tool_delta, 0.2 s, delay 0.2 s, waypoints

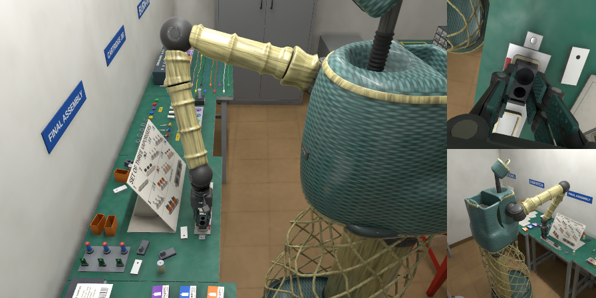R -80 1062 953, 0 100 0, -100 0 2, 26. Base. Camera 1104, 0 60 80, 100 0 0

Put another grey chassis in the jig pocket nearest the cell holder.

R500500500500500500510 B500500500
